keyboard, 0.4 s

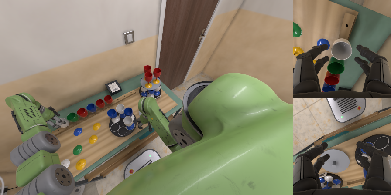R 7 658 238, 0 100 0, -97 0 -22, 73, tips 18 -44 146, 18 45 146, -18 44 146, -18 -44 147. L -624 664 262, 0 100 0, -77 0 64, 72, tips 18 44 147, 18 -44 146, -18 -44 147, -18 44 146. Base. Camera 1616, 0 82 57, 100 0 0

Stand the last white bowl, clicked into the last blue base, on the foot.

L> f21 x15 thumb 0 -7 0 index 0 6 0 middle 0 6 0 ring 0 -6 0
